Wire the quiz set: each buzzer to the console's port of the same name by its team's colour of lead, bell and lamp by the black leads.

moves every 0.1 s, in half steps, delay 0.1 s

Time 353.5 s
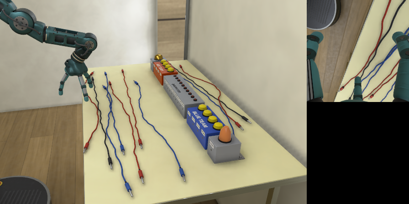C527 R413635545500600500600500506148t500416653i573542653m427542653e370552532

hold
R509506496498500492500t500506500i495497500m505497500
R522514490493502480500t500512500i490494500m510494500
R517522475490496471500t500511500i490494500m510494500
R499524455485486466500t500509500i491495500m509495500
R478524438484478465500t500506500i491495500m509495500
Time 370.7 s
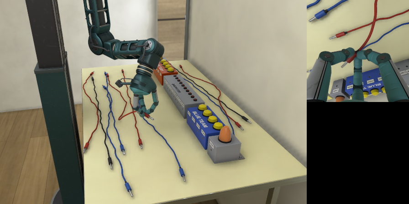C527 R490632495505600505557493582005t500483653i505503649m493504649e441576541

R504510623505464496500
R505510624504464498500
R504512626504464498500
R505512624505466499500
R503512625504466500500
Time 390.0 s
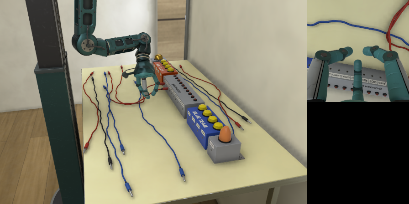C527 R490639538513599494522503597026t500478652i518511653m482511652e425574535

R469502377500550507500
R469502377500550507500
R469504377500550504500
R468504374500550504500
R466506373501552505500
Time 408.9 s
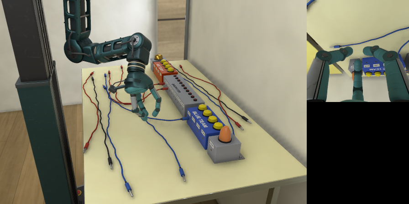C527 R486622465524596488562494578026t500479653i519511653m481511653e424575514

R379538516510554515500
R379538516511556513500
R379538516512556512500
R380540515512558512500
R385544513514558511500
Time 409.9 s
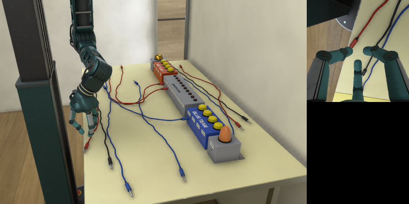C527 R435643472501600499600499498026t500479653i519511653m481511653e429572532

hold
R500500500499500502500
hold
hold
R503526502
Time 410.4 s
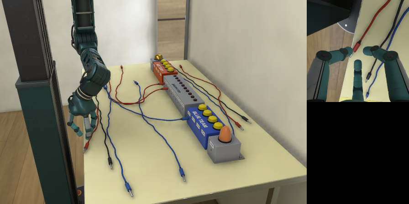C527 R434644472500600500600500495026t500479653i519511653m481511653e429572532

R507548504
R507550504
R503538502
R500526500
R500516500
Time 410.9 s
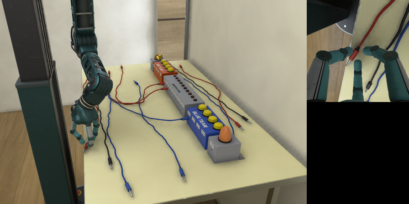C527 R435654473500600500600500496026t500479653i519511653m481511653e429573529

R500508500
hold
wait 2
Rt500506500i495497500m505497500
hold
Rt500506500i495497500m505497500
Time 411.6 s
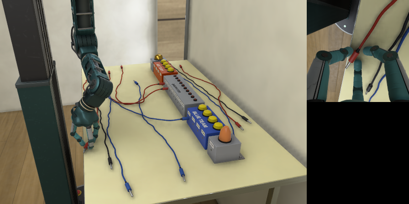C527 R435656473500600500600500495022t500482653i517510653m483510653e430573529

Rt500501499i495497499m502499499
Ri495497499
Ri495497500
Rt500502499i499499499m503498499
Rt500513494i486492491m516491491
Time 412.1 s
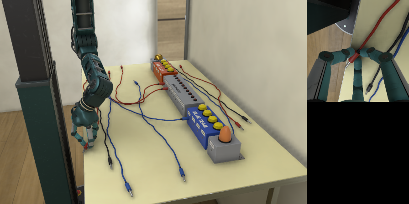C527 R435655473500600500600500495015t500483652i511507653m485509653e430573529

Rt500524487i473485479m528484480
Rt500530481i467481470m534480471
Rm530483474
Rt500526485i476486480m523486481
Rt500523488i480489485m519489485
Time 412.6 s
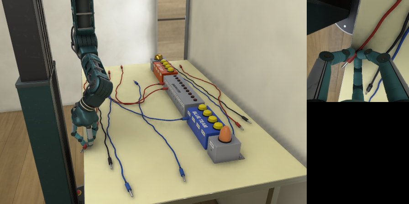C527 R435656473500600500600500495005t500483652i506503649m493504649e430573529

hold
hold
R516488500499494497500
R534474497499488495500
R558458497498480492500
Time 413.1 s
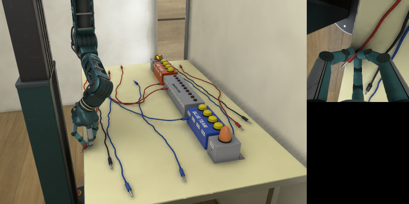C527 R437654473501600499600499498005t500483653i506503649m493504649e428573529

R575448498497472489500
R594438502497466486500t500525486i479488483m521488484
R604432506496460484500t500527484i476486479m524486480
R610432514500454481500t500530481i473485475m527485476
R611436524502450480500t500531480i472484474m528484474
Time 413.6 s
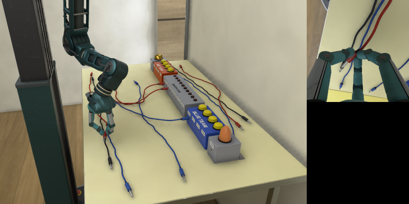C527 R460639473512599498596489527005t500483653i506503649m493504650e420573522

R609442539504444481500
R606450553506440482500
R597464572506438485500
R588476587507436488500
R573490604508436491500
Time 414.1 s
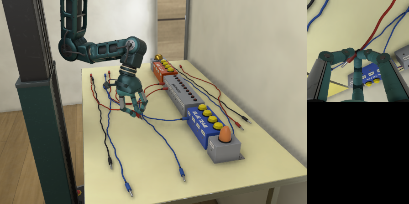C527 R485627485523597510571476566004t500483652i506503649m493504650e422574513

R560502615508438495500
R544512622504440500500
R532518626503444502500
R522524627500448504500
R515528628497452505500
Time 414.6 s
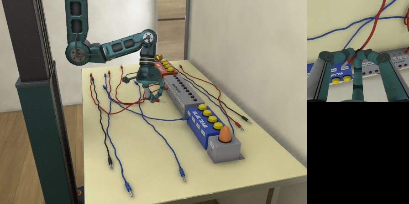C527 R499628519514596526523472593004t500483652i506503649m493504650e432576505

R509532629494454506500
R507534630491456507500
R507536630485456505500
R507538625482456503500
R507542609478460501500
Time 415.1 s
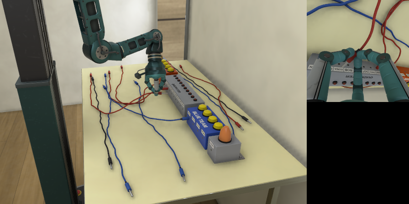C527 R501636552500598518484482597004t500483652i506503649m493504650e450575518

R509544587478466498500
R511544556480474495500
R510542529484482495500
R506526510491490495500
hold
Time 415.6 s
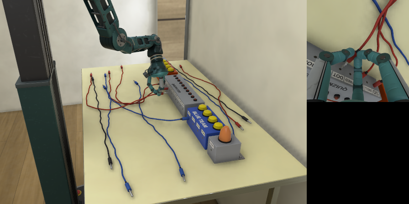C527 R503648568499600500460500592004t500483652i506503649m493504650e459569535

Rt500529483i474485477m526485477
Rt500523487i480489484m520489484
R502500501t500523488m519489485
R508500502501500503500
R515500502
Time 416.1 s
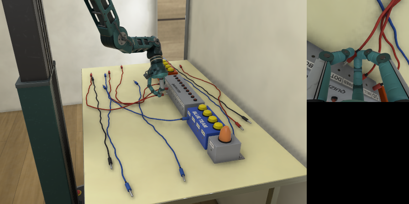C527 R504648568500600500460500592005t500483652i506503649m493504650e459569535

R518500501
R515500502
R516500505
R514500504
hold
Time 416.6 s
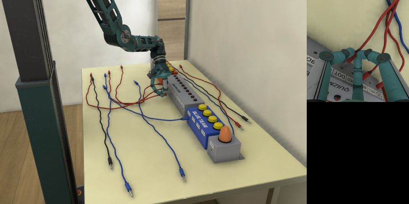C527 R508648569499600500460499591005t500483653i506503649m493504649e463567537

R504500500
hold
hold
R504500500503502488500
R508500502505500475500
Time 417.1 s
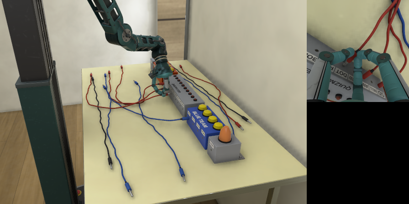C527 R509648569499600500460500591005t500483653i506503649m493504650e463567537

R511498504507500469500
R516496505508500467500t500526485i478487481m523487481
R521494508508500470500t500529483i475485478m525485478
R524496510507500476500t500532480i473484475m528484474
R528494512507502481500
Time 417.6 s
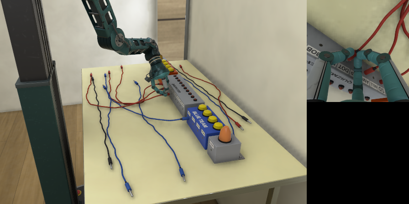C527 R511648570524597506460505592004t500483653i505503649m493504650e455571532

R535490516506502482500t500531480
R541488517
R544486519
R542492516503500499500
R534494513502500501500
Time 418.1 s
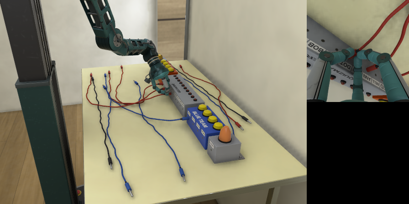C527 R514647571529595506461506592004t500483652i506504650m494504649e456570533

R531496511501500498500i471483473m527485475
R529498510502500497500t500530481i472484474m526485476
R524500507t500526485i476486479m522487482
R517502503t500522488i480488484m518490486
R509502501t500519491i484491489m513492491
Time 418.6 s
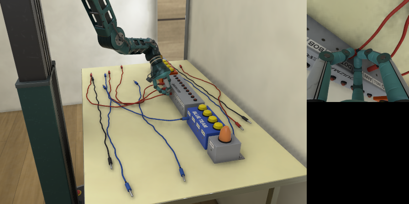C527 R514647571526596506460505592004t500483652i506504650m494503649e457570533

R504504498t500515493i489494492m509495494
R504504498t500513494i491495494m507496495
hold
hold
R503502499t500507497i496497497m504498498
R500500500t500499500i499500500m501500500
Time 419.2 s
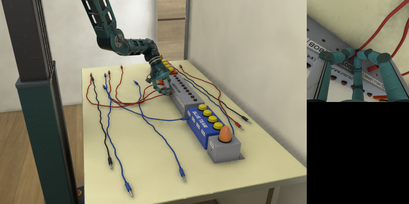C527 R513647571528596507461505592005t500483653i506504650m493504649e455571532

R498500499501500503500i501500500m499500500
R496500500t500498500i502501500m498501500
R492496498500500500500t500498500i502501500m498501500
R485490494500502500500t500498500i503502500m498501500
R478476478501508503500t500497499i508504501m494504501
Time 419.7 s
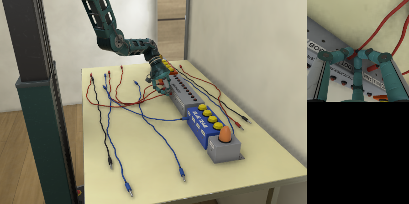C527 R513647570527596507461505592009t500480653i508505650m491505649e455571531

R472468458501514505500t500499500i508505502m492504503
R467468422501524505500i508504502m493504503
R466472393500530507500m495503502
R466480377500534507500
R469488372500536507500i502501501
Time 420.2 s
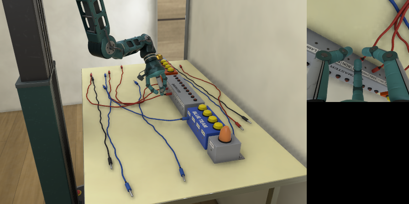C527 R504639552523597503479502598024t500478653i517510652m483510652e444575514

R473492373499536506500
R476494372499536506500m499501500
R476496372499536506500
R474498371500534504500
R474500371500534504500
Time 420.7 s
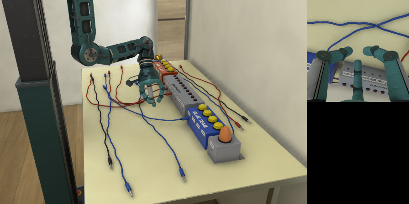C527 R497638518518598497511501599027t500478653i519511652m481511652e431576503

R477500370500536504500
R479500371500536504500
R477500370500536507500
R478502368501536505500
R481502368500536504500
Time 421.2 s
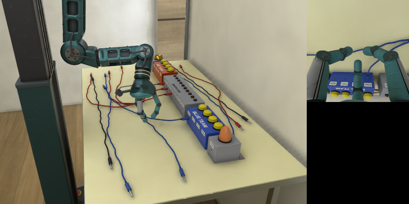C527 R490637484511599495542500591027t500478653i519511652m481511652e426575509

R479502367500536504500
R481502368501538505500
R479504367501538505500
R479504367501538505500
R479506367501540505500
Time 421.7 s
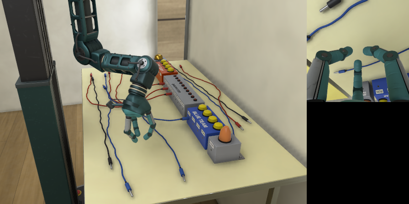C527 R484638454506600496567499574027t500478653i519511652m481511652e439576507

R478508368503540507500
R479512383504538505500
R484514402504534505500
R489520428502530504500
R492524451503524502500
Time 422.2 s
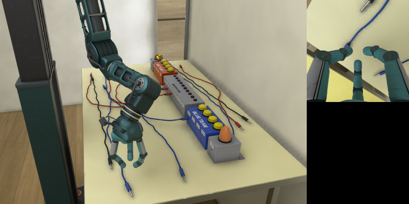C527 R478641421501600499589500545027t500478653i519511652m481511652e457570481

R494518478502514501500
hold
hold
hold
R504522505
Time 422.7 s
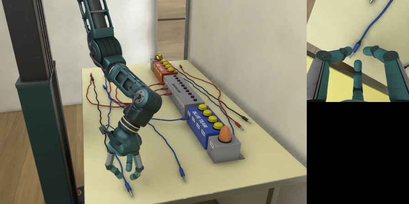C527 R477644417500600501593500537027t500478653i519511652m481511652e459568476

R506546506499498502500
R504548505
R503536502
R501526503
R500516500
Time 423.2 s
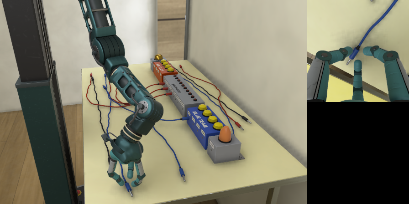C527 R478654418499600500593501538027t500478653i519511652m481511652e462565473

R500508500
R500502500
hold
hold
Rt500504499i498499500m502499500
Rt500506499i496497500m504498500
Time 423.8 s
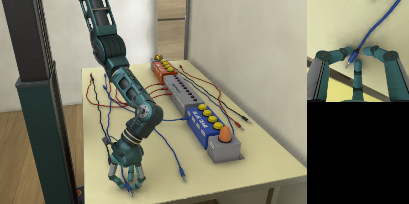C527 R478655418499600500593501538027t500478653i519511652m481511652e462565472

Rt500506500
Rt500505500i495497500m504498500
Rt500499500i495497500m504498500
Ri495497500m505497500
Ri495497500m500500499
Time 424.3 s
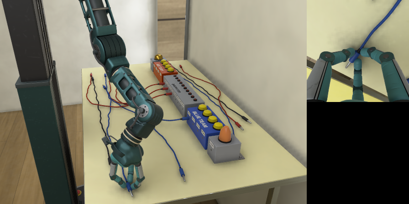C527 R478655418499600500593501538016t500482653i512507653m485509653e462565472

Ri495497500
Rt500501500i498499499m503498499
Rt500511495i488493492m514492493
Rt500517492i481489486m522487488
Rt500519490i478487483m523487485
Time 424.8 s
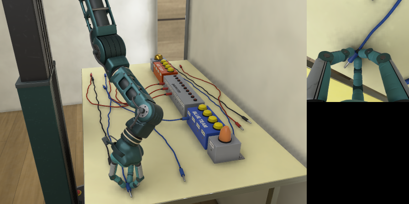C527 R478655418499600500593501538007t500483652i507504651m492505650e462565472

Rt500521488i477486481m522487484
Rt500522488i478487482
hold
hold
R503484499500496500500
R506466501500492500500
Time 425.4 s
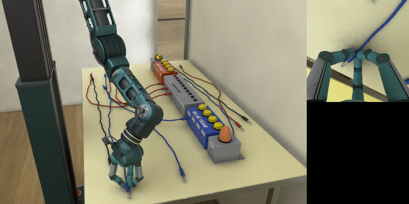C527 R478655418499600500592501538004t500483652i505503650m493504650e462565473

R514444508500488500500
R522428518500480500500
R532418536499466497500t500523487i477487481m522487482
R542418555501454498500t500526485i474485477m525485479
R551432575500446500500t500528483i471483474m528484475
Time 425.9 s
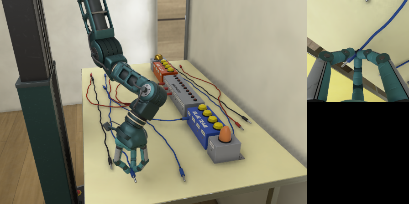C527 R482640421500600499585500552004t500483652i505503650m493504650e458570482

R556452587500440500500t500530481i470483471m530483473
R556474594500438500500i470483472
R555490595501438498500
R556504598501438498500
R556512598501438498500
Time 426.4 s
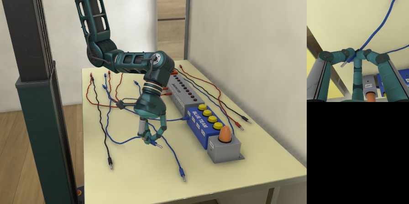C527 R498629446501600499543501590003t500483652i505503650m493504650e450575500

R556522598501438498500
R557530596501438498500
R561538592501440498500
R561546585501442498500
R557550569504450498500
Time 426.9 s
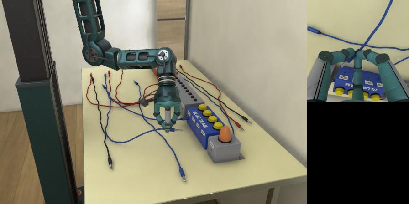C527 R513636471501600499488501599003t500483652i505503650m493504650e447576505

R548550552504458498500
R537546531501470498500
R529538517501480498500
R515522506501490498500
R505506503t500528483i473484475m527484476
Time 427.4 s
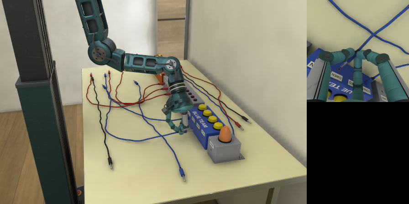C527 R523648481502600501460500591003t500483652i505503650m493504650e452575505

Rt500522488i479488483m521488484
hold
R501500498
R509500501499500502500
R515500502498498503500
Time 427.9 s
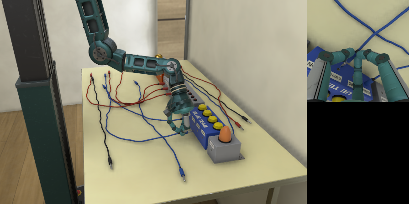C527 R524648481502600501459500591004t500483652i505503650m493504650e452575505

R517500503
R515500502
R516498505
R514500504
R510500503
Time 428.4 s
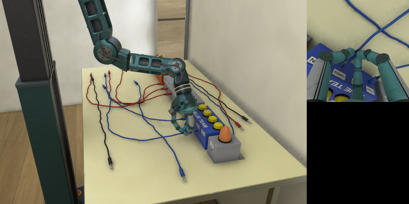C527 R528648482501600500458500591004t500483652i505503650m493504650e457574505

hold
R500500500
hold
hold
hold
